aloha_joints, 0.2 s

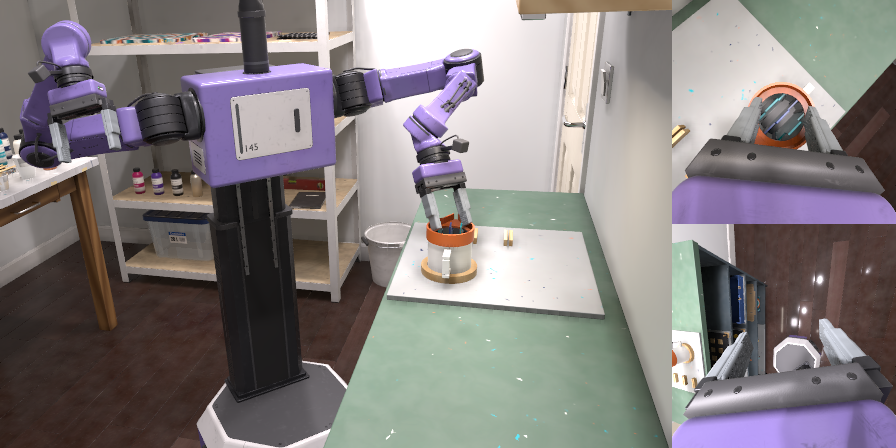R joints 114 127 121 142 -14 -137 -77, 241 -421 313, 43 -3 -90, -50 -84 -21, 94. L joints 113 60 62 121 47 68 44, 544 206 126, 55 -8 -83, -13 -99 1, 60. Torso joints 753. Base. Camera 1441 -513 584, -83 42 -37, 47 88 -4
[1.966, 1.045, 1.081, 2.111, 0.822, 1.185, 0.760, 0.64, 1.985, 2.225, 2.120, 2.480, -0.250, -2.398, -1.338, 1.00, 0.753, 0.000, 0.000, 0.000]

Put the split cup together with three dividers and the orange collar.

[2.074, 1.089, 1.112, 2.163, 0.903, 1.285, 0.677, 0.65, 1.986, 2.227, 2.121, 2.481, -0.248, -2.398, -1.339, 1.00, 0.753, 0.000, 0.000, 0.000]
